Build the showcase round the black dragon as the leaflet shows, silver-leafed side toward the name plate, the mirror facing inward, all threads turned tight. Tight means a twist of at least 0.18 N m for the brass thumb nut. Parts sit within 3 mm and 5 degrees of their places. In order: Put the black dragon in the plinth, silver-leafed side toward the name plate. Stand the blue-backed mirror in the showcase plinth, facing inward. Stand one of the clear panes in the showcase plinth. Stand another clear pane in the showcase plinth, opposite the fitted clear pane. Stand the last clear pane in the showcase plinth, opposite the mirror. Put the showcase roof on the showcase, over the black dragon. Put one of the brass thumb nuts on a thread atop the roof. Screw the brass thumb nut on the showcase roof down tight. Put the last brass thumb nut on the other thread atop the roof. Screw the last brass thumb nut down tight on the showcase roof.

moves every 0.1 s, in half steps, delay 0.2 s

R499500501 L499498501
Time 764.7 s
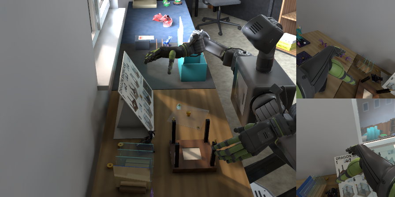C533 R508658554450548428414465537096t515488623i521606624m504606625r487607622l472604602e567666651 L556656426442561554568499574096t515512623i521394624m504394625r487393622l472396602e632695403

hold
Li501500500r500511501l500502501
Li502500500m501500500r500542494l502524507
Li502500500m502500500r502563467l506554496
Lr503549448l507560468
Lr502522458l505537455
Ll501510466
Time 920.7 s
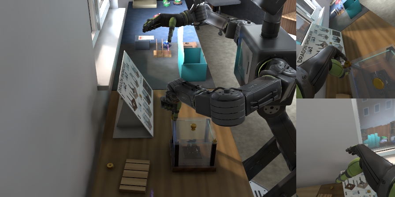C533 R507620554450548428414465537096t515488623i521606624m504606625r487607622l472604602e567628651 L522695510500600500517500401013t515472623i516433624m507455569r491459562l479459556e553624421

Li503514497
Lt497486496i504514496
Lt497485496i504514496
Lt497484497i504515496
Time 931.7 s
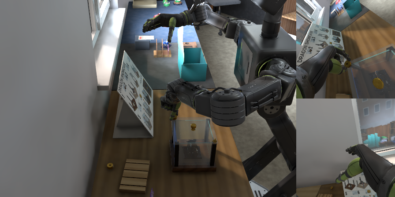C533 R507620554450548428414465537096t515488623i521606624m504606625r487607622l472604602e567628651 L522695510500600500517500402003t500465624i530439625m507455569r491459562l479459556e553624421

Lt514507500i486494500
Lt512503499i489498499
Lt507496499i494505499
Lt503489498i499512498
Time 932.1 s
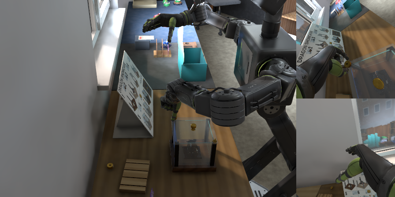C533 R507620554450548428414465537096t515488623i521606624m504606625r487607622l472604602e567628651 L522695510500600500517500401014t508473624i521431625m507455569r491459562l479459556e553624422

Lt502485497i502515497
Lt498486497i502514497
hold
Li502513496
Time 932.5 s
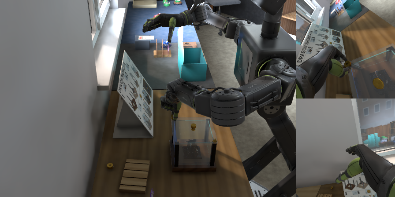C533 R507620554450548428414465537096t515488623i521606624m504606625r487607622l472604602e567628651 L522695510500600500517500401010t515470624i515435625m507455569r491459562l479459556e553624421

Lt499486496i503513496
Lt499486496i504514496
hold
Lt499485496
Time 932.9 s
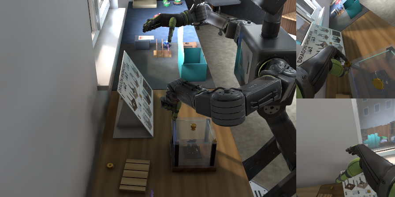C533 R507620554450548428414465537096t515488623i521606624m504606625r487607622l472604602e567628651 L522695510500600500517500402010t512470624i516435625m507455569r491459562l479459556e553624421

Li501514495
Li501514495
Lt499500500i502499500
Lt499503500i503496500
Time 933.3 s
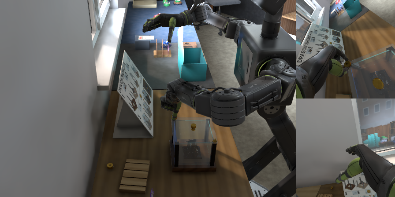C533 R507620554450548428414465537096t515488623i521606624m504606625r487607622l472604602e567628651 L522695510500600500517500402008t508469624i520436625m507455569r491459562l479459556e553624421

Lt499504500i502496500
Lt501504500i500496500
Lt504503500i496497500
Lt507502500i493498500
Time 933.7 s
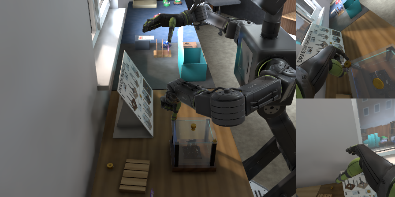C533 R507620554450548428414465537096t515488623i521606624m504606625r487607622l472604602e567628651 L522695510500600500517500402012t507471624i523433625m507455569r491459562l479459556e553624421

Lt507501500i493499500
Lt505497499i496503499
Lt502490498i499510498
Lt501485497i501515497
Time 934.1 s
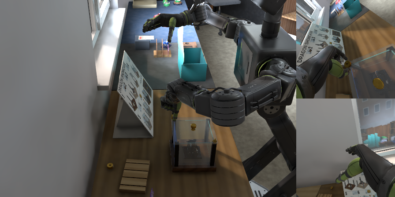C533 R507620554450548428414465537096t515488623i521606624m504606625r487607622l472604602e567628651 L522695510500600500517500401017t514474624i516430625m507455569r491459562l479459556e553624421

Lt498486497i502515497
hold
hold
hold
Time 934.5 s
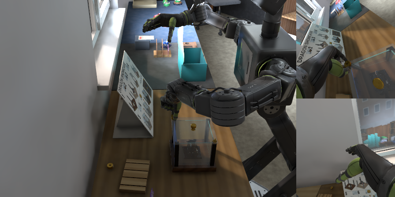C533 R507620554450548428414465537096t515488623i521606624m504606625r487607622l472604602e567628651 L522695510500600500517500401010t514470623i515435625m507455569r491459562l479459556e553624421

Li503513496
hold
hold
Lt500487497
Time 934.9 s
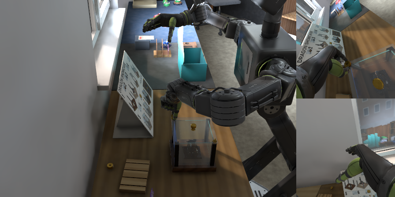C533 R507620554450548428414465537096t515488623i521606624m504606625r487607622l472604602e567628651 L522695510500600500517500402010t513470623i516435625m507455569r491459562l479459556e553624421

hold
Lt503487497i501512497
Lt502493498i500506498
Lt501501500i500498500
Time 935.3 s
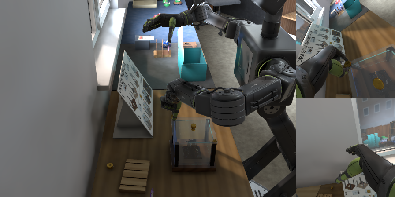C533 R507620554450548428414465537096t515488623i521606624m504606625r487607622l472604602e567628651 L522695510500600500517500402010t512470624i517435625m507455569r491459562l479459556e553624422

Lt500505500i500495500
Lt501504500
Li499497500
Lt502501500i498499500
Lt502500500
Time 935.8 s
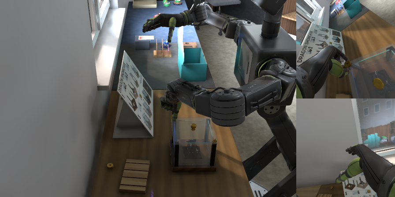C533 R507620554450548428414465537096t515488623i521606624m504606625r487607622l472604602e567628651 L522695510500600500517500401016t513474624i517431625m507455569r491459562l479459556e553624421

Lt499500500i501500500
Lt501501500i500501500m500501504r500500502l500501501
Li499501500m499501505r499499503l500502503
Lt501499500r499500504l500501504
Lt500497500i499504500m500500502
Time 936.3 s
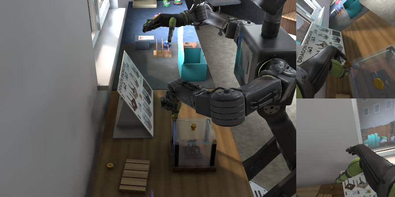C533 R507620554450548428414465537096t515488623i521606624m504606625r487607622l472604602e567628651 L522695510500600500517500401017t514475624i516430625m507456571r491459563l478460556e553624421

hold
Lt500497501i500505500
Lt500497501i500505500
Lt500497500i501500500
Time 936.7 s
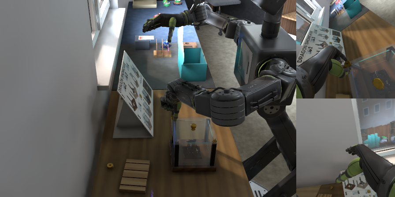C533 R507620554450548428414465537096t515488623i521606624m504606625r487607622l472604602e567628651 L522695510500600500517500401013t515473624i515433625m506457574r490459566l478461560e553624421

Lt500498499i500503499
Lt501494498i501507498m500500499r500500499l501500499
Lt501490497i501512497m500500497r500500497l501500497
Lt501489497i502512497
Li502512497m500500497r500500497l501500497
Lm500500497r500500497
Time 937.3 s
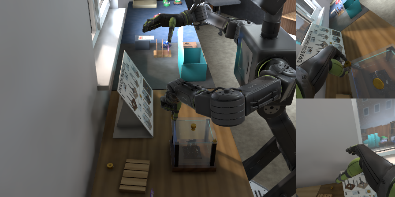C533 R507620554450548428414465537096t515488623i521606624m504606625r487607622l472604602e567628651 L522695510500600500517500401010t515471624i515435625m507456572r490459564l479460558e553624422

Lm500500497l501500498
Lm500500497r500500497l500500498
hold
Lm500500497r500499497l500500498
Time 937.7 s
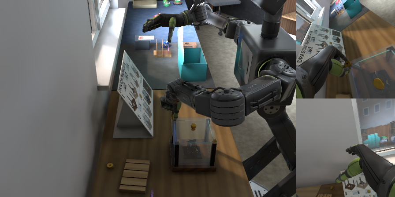C533 R507620554450548428414465537096t515488623i521606624m504606625r487607622l472604602e567628651 L522695510500600500517500401010t515470624i515435625m507456568r490460561l479460555e553624422

hold
Lm500500497r500499498l500499498
hold
hold
Lm500499498r500499499l500499499
